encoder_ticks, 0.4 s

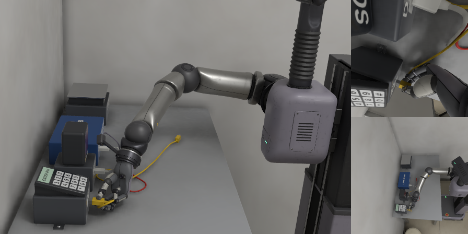R joints 98 6 68 77 98 25 18, 573 222 40, 54 83 -11, -18 -1 -98, 6, tips 9 30 104, 20 47 106, 5 50 105, -8 36 48. Torso joints 698. Base. Camera 495 1254 649, -8 -93 -35, -100 6 6
3168,2118,2824,2923,3166,2333,2254,6,9,30,104,20,47,106,5,50,105,-8,36,48,698,0,0,2048

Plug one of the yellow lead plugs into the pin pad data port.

3152,2108,2846,2881,3192,2352,2207,0,20,75,73,15,23,92,4,28,92,-8,36,47,698,0,0,2048
